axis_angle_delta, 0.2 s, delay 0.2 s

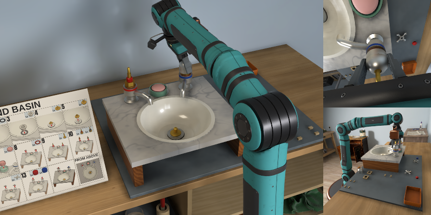R 692 33 218, 3 -29 -96, 99 11 0, 46. Camera -496 402 924, 79 -18 -58, -25 -97 -3

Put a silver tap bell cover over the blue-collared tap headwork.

position: 0.0 0.0 -0.8; gripper: 4.1
